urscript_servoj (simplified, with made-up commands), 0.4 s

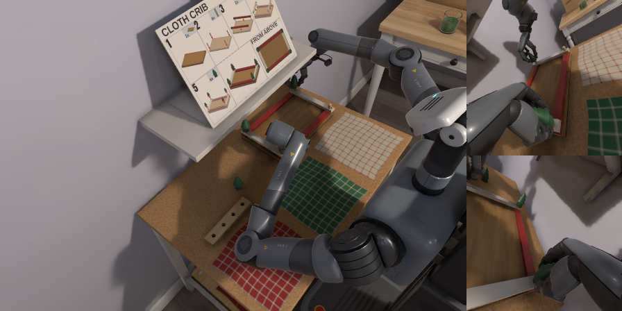R joints 81 65 -89 51 141 -56 -61, 706 -388 78, 5 4 -100, 66 75 7, 19, tips 17 28 123, 25 64 124, 6 63 125, -14 43 56. L joints 48 28 -49 114 44 -77 24, 521 -80 78, 2 -1 -100, -62 78 -2, 19, tips 16 -28 123, 25 -63 125, 6 -64 125, -14 -43 56. Torso joints 554. Base. Camera 15 584 1058, 49 -41 -77, -72 -69 -9
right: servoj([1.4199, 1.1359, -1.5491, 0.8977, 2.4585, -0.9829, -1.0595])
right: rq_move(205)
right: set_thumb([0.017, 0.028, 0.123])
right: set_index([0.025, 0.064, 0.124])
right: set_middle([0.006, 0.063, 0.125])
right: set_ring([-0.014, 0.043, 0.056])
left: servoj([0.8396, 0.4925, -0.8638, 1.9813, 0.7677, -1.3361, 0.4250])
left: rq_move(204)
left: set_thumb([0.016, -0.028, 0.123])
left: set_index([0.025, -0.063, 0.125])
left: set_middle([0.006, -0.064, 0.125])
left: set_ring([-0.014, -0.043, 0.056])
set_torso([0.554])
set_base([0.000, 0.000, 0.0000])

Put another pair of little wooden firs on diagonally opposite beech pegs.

right: servoj([1.4159, 1.1446, -1.5554, 0.9194, 2.4522, -0.9579, -1.0517])
right: rq_move(243)
right: set_thumb([0.018, 0.038, 0.121])
right: set_index([0.025, 0.057, 0.122])
right: set_middle([0.006, 0.057, 0.123])
right: set_ring([-0.013, 0.043, 0.057])
left: servoj([0.8414, 0.4886, -0.8690, 1.9700, 0.7724, -1.3393, 0.4229])
left: rq_move(244)
left: set_thumb([0.018, -0.044, 0.118])
left: set_index([0.024, -0.053, 0.122])
left: set_middle([0.006, -0.056, 0.121])
left: set_ring([-0.013, -0.043, 0.056])
set_base([0.000, 0.000, 0.0002])
